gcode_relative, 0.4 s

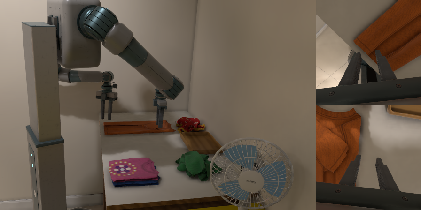R 548 25 852, 0 0 -100, -34 -94 0, 40. L 314 282 843, -7 -10 -99, 62 -78 3, 37. Base. Camera -395 -1388 1539, 52 79 -32, 85 -53 5

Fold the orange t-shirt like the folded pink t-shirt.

T2 G91 G1 X7.6 Y14.9 Z-0.2 A-0.7 B1.5 C14.8 S37.1
